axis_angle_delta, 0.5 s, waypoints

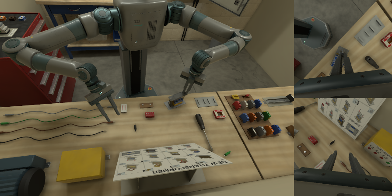R 533 -341 112, 53 21 -82, 36 -93 0, 50. L 518 133 103, 0 0 -100, 79 61 0, 9. Base. Camera 900 -340 775, -51 27 -82, 38 92 6

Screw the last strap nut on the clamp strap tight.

right position: 0.0 0.0 0.0
left position: 0.0 0.0 0.0; rotation: 0.54 -0.35 -0.77 0.3; gripper: 1.4
base: 0.0 0.0 0.0
